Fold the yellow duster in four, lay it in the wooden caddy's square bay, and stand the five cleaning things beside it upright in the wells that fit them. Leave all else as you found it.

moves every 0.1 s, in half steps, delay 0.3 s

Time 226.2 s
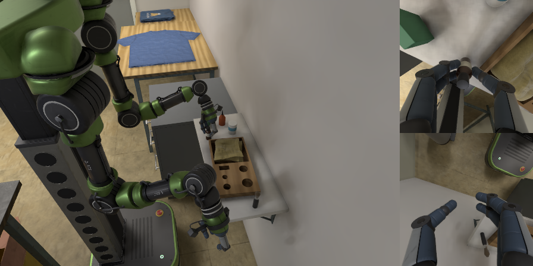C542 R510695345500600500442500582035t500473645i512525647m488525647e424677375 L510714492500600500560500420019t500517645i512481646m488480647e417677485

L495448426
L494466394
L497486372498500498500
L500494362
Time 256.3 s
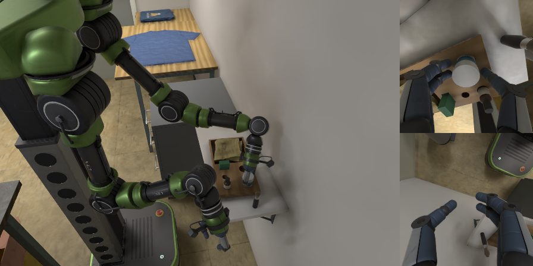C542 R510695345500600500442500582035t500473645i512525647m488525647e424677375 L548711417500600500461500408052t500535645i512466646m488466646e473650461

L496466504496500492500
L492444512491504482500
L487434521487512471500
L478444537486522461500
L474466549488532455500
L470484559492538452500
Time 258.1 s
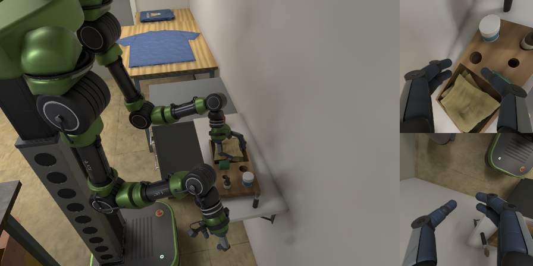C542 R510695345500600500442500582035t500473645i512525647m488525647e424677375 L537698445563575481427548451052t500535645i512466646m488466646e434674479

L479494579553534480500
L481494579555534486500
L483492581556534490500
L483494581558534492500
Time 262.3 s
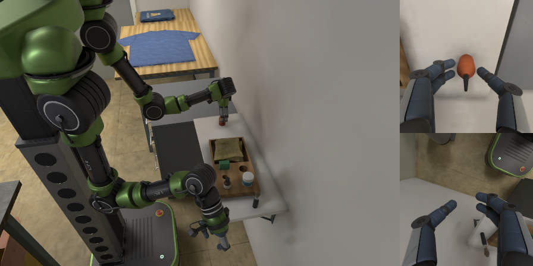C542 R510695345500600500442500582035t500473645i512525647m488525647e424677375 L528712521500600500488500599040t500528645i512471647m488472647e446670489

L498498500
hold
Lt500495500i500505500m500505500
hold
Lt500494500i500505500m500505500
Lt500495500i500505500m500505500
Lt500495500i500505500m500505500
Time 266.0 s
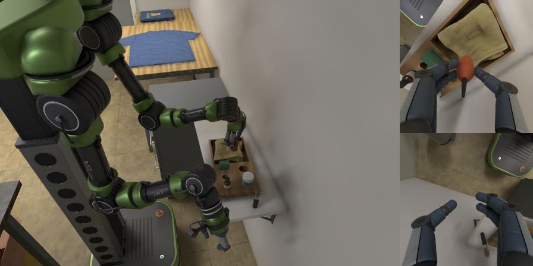C542 R510695345500600500442500582035t500473645i512525647m488525647e424677375 L538697454500600500565500576024t500521645i512479646m488479647e449668469

L515546465
L504532488
hold
hold
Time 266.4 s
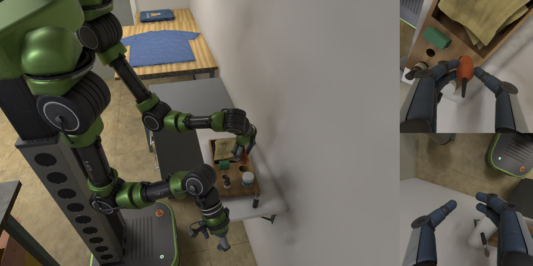C542 R510695345500600500442500582035t500473645i512525647m488525647e424677375 L545700437500600501579500561024t500521645i512479646m488479647e455664462

L498500502
hold
hold
hold
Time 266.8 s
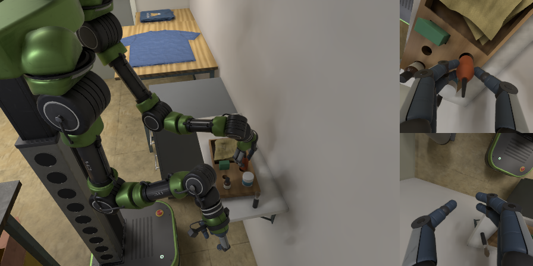C542 R510695345500600500442500582035t500473645i512525647m488525647e424677375 L546705436500600500580500560024t500521645i512479646m488479647e455663462

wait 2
L498502502
L498506504
L498512504
L498514504
L498516502
L500514502
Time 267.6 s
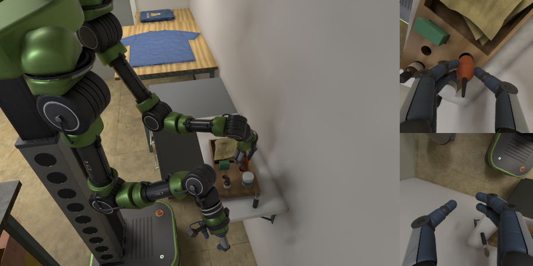C542 R510695345500600500442500582035t500473645i512525647m488525647e424677375 L546705436500600500580500560024t500521645i512479646m488479647e455664462

hold
L498504502
L498500502
hold
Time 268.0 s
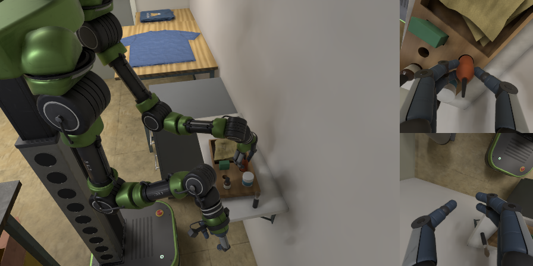C542 R510695345500600500442500582035t500473645i512525647m488525647e424677375 L546708436500600500580500560024t500521645i512479646m488479647e454664462

hold
L498508502
L498516502
L498522502
L498522502
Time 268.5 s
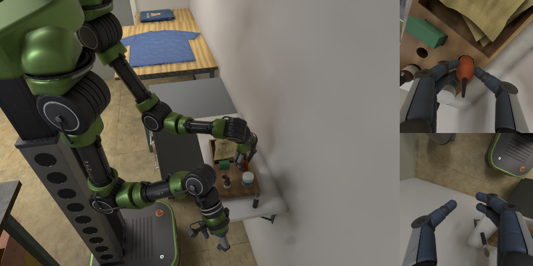C542 R510695345500600500442500582035t500473645i512525647m488525647e424677375 L546708436500600500580500560024t500521645i512479646m488479647e454664462

hold
hold
L498502500t500494498m500508497
hold
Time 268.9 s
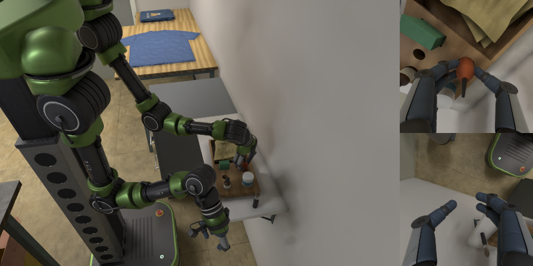C542 R510695345500600500442500582035t500473645i512525647m488525647e424677375 L546711436500600500580500560024t500521645i512479646m488479647e454664462

hold
hold
Lt500496499i500503499m500503499
Lt500499500i500499500m500499500
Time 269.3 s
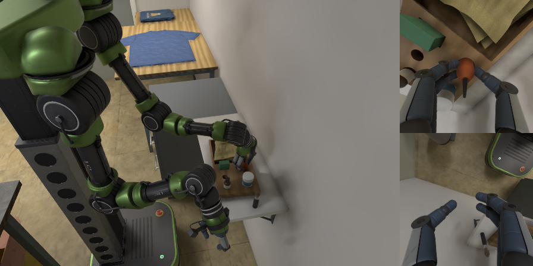C542 R510695345500600500442500582035t500473645i512525647m488525647e424677375 L546712436500600500580500560024t500521645i512480646m488480646e454664462

Lt500501500i500498500m500498500
Lt500503500i500497500m500497500
Lt500504500i500496500m500496500
Lt500507500i500493500m500494500
L498498502
Lm500496500
Li500498500
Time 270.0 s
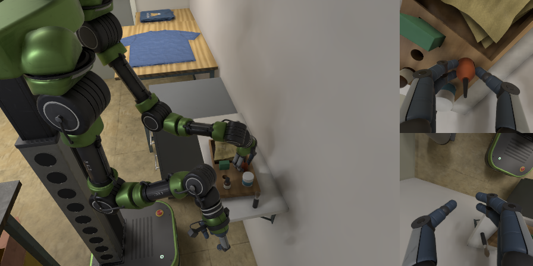C542 R510695345500600500442500582035t500473645i512525647m488525647e424677375 L546713436500600500580500560031t500525645i512477646m488476646e454664462

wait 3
L498486500
L496470496
L491446482500502500500
L484432461
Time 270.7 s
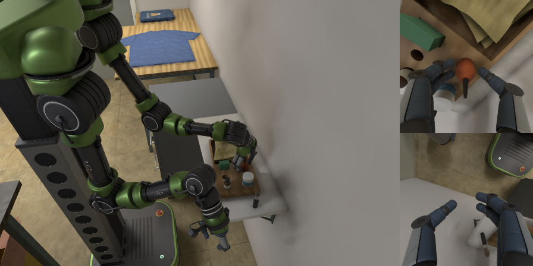C542 R510695345500600500442500582035t500473645i512525647m488525647e424677375 L546713436500600500580500560042t500531645i512471646m488471646e454664462

L475436431500508500500
L470450407500510500500
L475464387500514500500
L487472377500514500500
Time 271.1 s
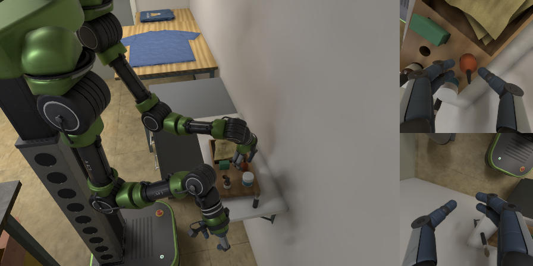C542 R510695345500600500442500582035t500473645i512525647m488525647e424677375 L545706434501600500580500559042t500531645i512471646m488471646e454664461

L509476376500514502500
L531478381500514502500
L547480392500514500500
L552482404500512500500
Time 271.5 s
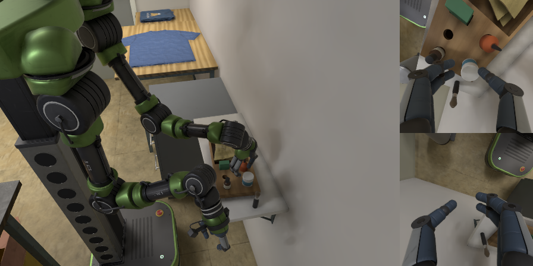C542 R510695345500600500442500582035t500473645i512525647m488525647e424677375 L542699417501600500584499554042t500531645i512471646m488471646e456660454

L545490428500510500500
L532496451
L517502475
L506500490498502498500
